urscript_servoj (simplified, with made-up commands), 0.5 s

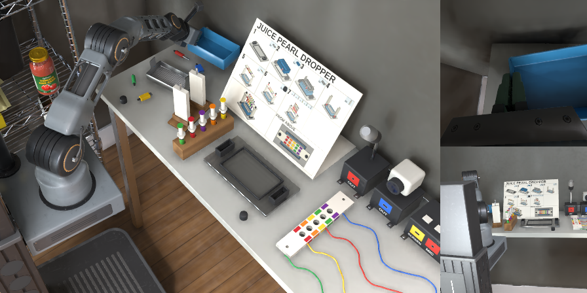R joints -30 57 68 136 -12 52, 690 333 70, 69 23 -68, 31 -95 -1, 3. Torso joints 517. Base. Camera -122 -1059 1471, 34 52 -78, 84 -55 0
servoj([-0.5244, 0.9908, 1.1916, 2.3748, -0.2076, 0.9028])
rq_move(248)
set_torso([0.517])
set_base([0.000, 0.000, 0.0000])

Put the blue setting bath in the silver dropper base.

servoj([-0.5277, 0.9742, 1.1892, 2.4083, -0.2310, 0.8598])
rq_move(255)
set_base([0.000, 0.000, -0.0002])
